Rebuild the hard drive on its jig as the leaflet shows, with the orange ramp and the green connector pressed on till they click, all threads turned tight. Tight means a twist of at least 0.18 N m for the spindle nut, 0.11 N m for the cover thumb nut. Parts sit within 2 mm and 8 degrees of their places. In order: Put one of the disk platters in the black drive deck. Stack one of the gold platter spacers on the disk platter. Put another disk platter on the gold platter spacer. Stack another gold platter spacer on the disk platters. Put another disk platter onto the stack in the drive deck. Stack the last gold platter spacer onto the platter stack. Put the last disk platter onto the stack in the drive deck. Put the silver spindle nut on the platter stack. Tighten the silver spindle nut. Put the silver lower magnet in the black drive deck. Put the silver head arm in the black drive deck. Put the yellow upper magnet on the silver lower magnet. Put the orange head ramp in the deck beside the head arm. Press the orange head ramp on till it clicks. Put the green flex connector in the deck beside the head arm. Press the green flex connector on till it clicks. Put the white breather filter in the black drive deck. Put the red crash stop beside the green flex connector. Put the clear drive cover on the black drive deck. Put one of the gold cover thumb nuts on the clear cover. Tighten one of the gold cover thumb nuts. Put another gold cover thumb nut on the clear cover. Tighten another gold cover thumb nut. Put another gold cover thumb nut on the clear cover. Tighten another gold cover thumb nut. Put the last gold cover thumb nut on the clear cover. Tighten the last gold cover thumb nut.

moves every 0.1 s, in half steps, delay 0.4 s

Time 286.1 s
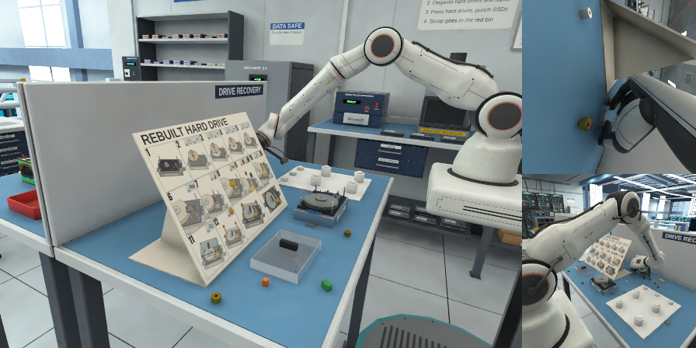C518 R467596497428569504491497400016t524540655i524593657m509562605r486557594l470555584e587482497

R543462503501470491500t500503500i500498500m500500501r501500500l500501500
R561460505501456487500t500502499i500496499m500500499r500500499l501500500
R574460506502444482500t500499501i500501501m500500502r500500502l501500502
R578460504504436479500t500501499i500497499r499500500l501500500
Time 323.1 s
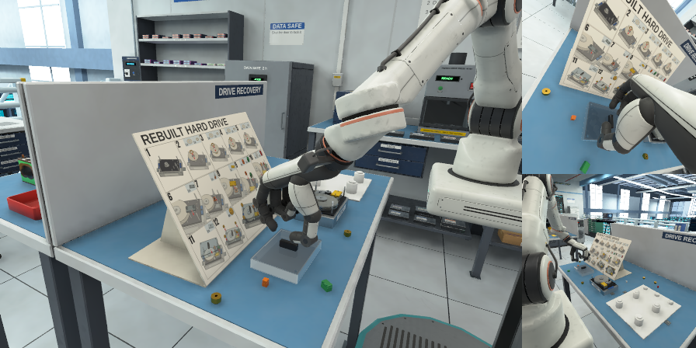C518 R510583385502600504427499569021t524537655i524597657m509562605r486557594l470555585e606467421

R494512494
hold
R501498503
R501498503500500500500
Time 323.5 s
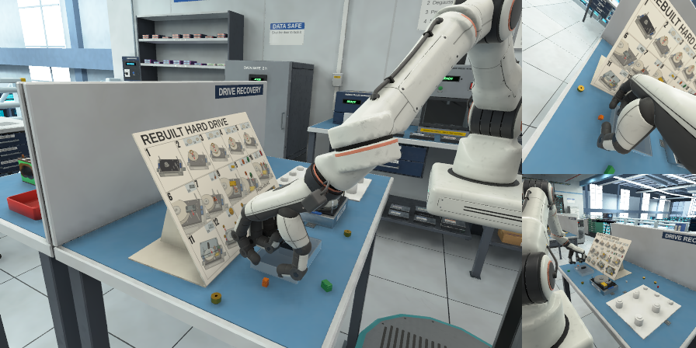C518 R505592376501600501418500557021t524537655i524597657m509562605r486557594l470555585e603473418

hold
hold
R502504501500496500500t500503500i500496500
R502510501500492500500t500508500i501491500
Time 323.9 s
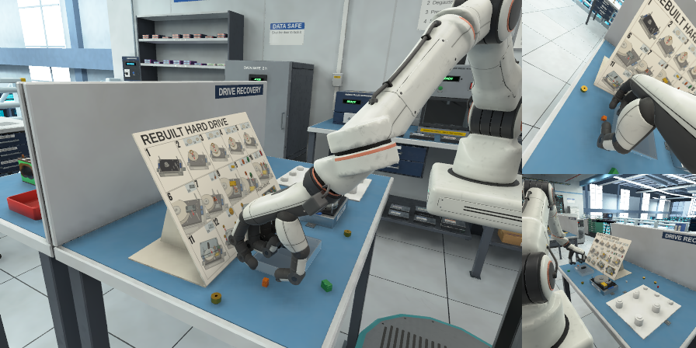C518 R505592375500600500417500556021t524537655i524597657m509562605r486557594l470555585e603473418

R502512504500492500500t500502499i500499499
R502508504500494500500t500503498i500497498m500500499r500500498l500500499
R502506501t500498500i500497500m499500500r499500500l501500500
R502506501t500504501
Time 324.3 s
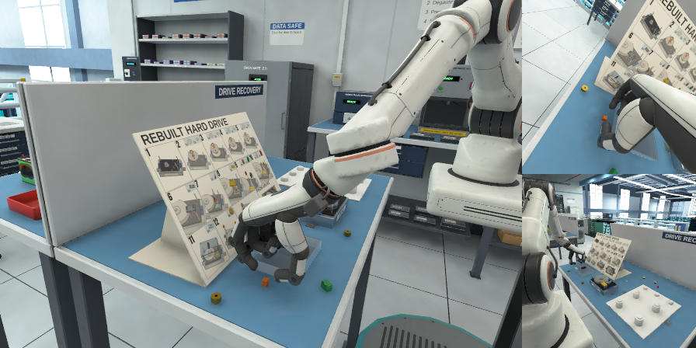C518 R505593375501600500416500555019t524538655i524595657m509562605r486557594l470555585e603473418

R502506501t500503501i500496501m500500501r500500501
R502504501t500504500i500496500
Rt500503500
Rt500503500
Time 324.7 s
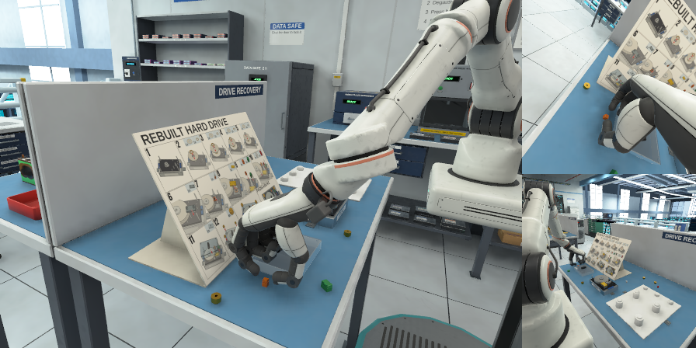C518 R505596376501600501414501552013t524541654i525590656m509562605r486557593l470555584e602473418

Rt500499499
Rt501503498i501494498m500500498r500500498l500500498
Rt500501500i500499500m499500500r499500500l500500499
Rt500503500i500497499r500500499
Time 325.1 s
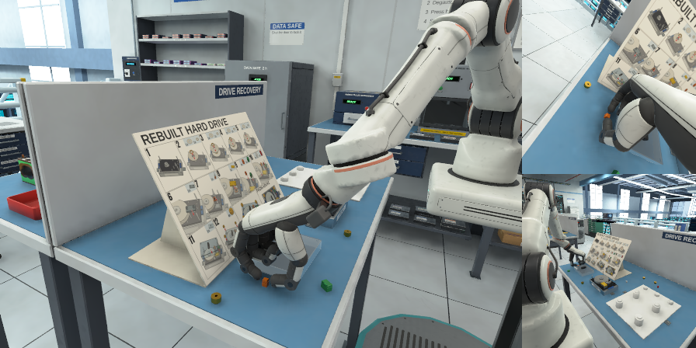C518 R505597376501600501414500552007t524546655i525586657m509562605r486557594l470555585e602474418

Rt500501501i500502500m500500501r500500501l500500501
Ri500501500
Rt500501500i500498500
Rt500505500i500496500
Ri500495500
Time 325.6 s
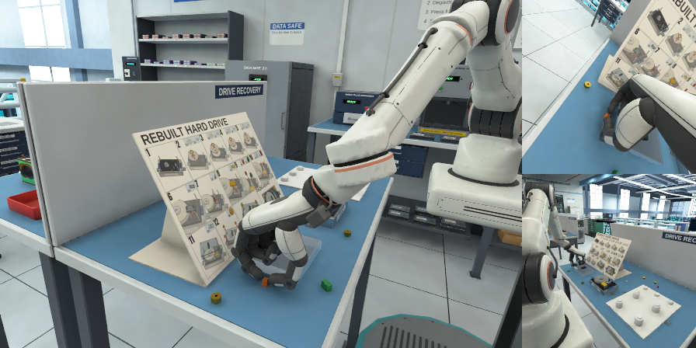C518 R505597376501600501414500552003t524548654i525584656m508561605r486557593l470555584e602474418

Rt500504500i501495500
Rt500503500i501495500
Rt500498500i500499500
Rt500502498i500497498m500500499r500500499l501500499
Rm500500497r500500497l501501497
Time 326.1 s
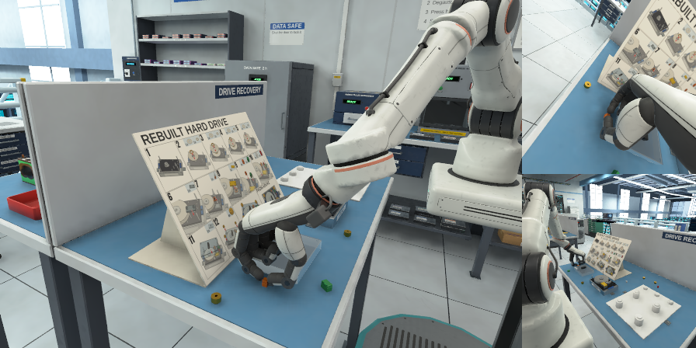C518 R505597376501600501414500552000t525552654i526581657m509561605r486557594l469555585e602474418

R502496501t500504498i500497498m500500496r500500496
R502488501t501504499i501497499m500500496r500501496l500501497
R503480502t501505498i501496498m500500496r500501497l500500497
R505472508i501495498m500501496r500501497l500500497
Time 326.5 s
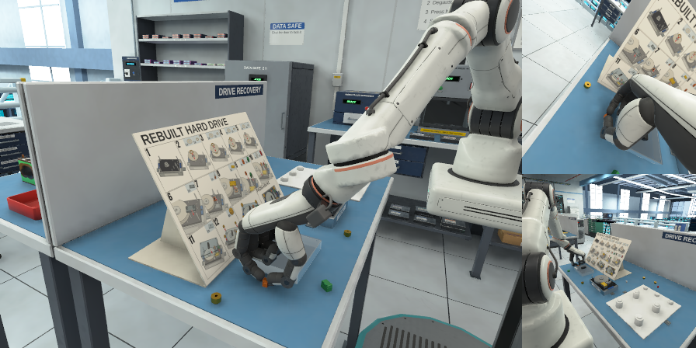C518 R505597376501600501414500552000t524552654i526579657m509561605r486557593l470555584e602474418

R507468516t501506498m500501497r500501497
R510458525i501494497m500501497r500501497l500501498
R516452536t501507497i501493496r500501497l500501498
R523444554
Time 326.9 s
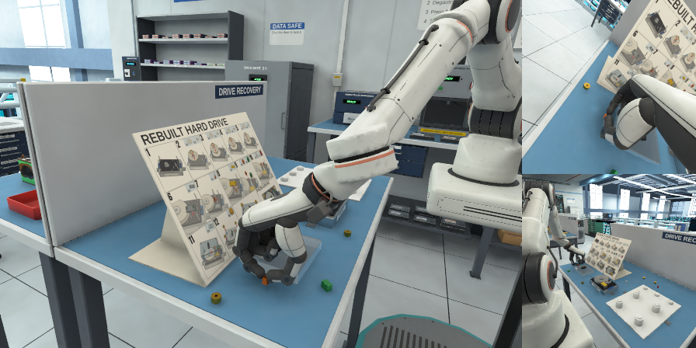C518 R505594376501600501414500552000t525553654i526579657m509562600r486558589l470557580e603473419

R529444570500502500500t501509496i501492496m500500498r499501498l501501498
R536448586
R538460594t501510495i502491495m500500497r500501498l500501498
R539472600501502498500
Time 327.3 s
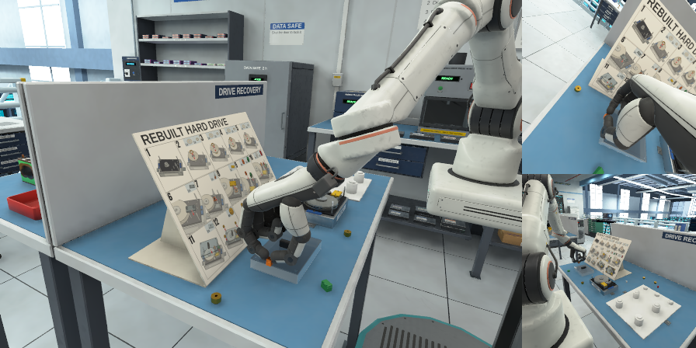C518 R507585382500600500414500552000t525553655i526579657m509563596r486559585l469557577e608463425

R541480601t501511495i502489495m500501497r500501497l500500498
R542488599
R542494599501502498500
R541498601
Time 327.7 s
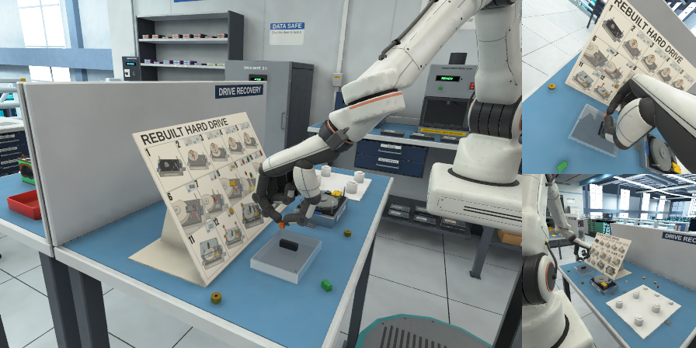C518 R514575401500600500415500552000t525553655i526579657m509563593r486560583l469559575e617450438

R540500603503502499500t502512494i502489493m500500499r499501499l501501499
R541504601503502499500
R543506602
R543508602501504498500
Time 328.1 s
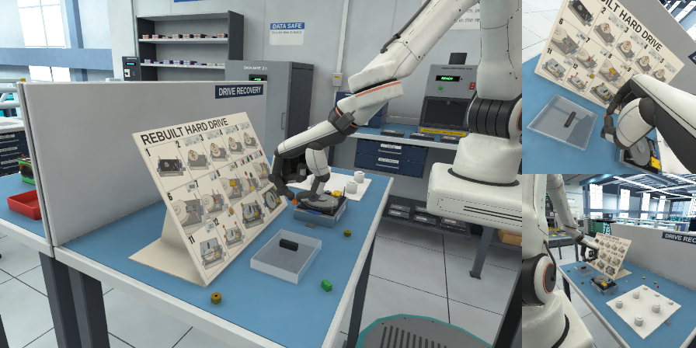C518 R522573420500600499415501553000t524553655i526578657m509564591r486560581l469559573e624444446

R541510601
R540512598
R538514590
R529522567
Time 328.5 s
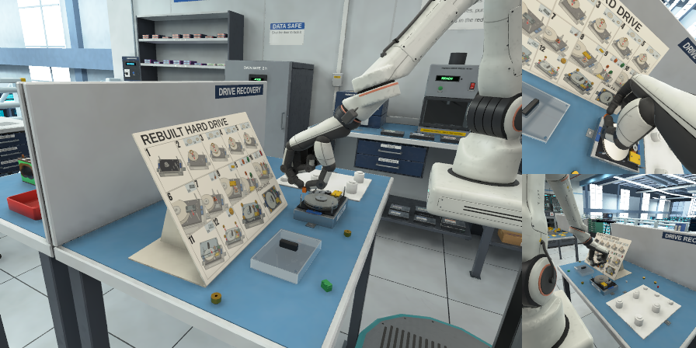C518 R531574445501600500416501554000t524553655i526578657m509564590r485561580l469559573e634438458

R519530542502502501500
R509534520
R503532507
R502520501
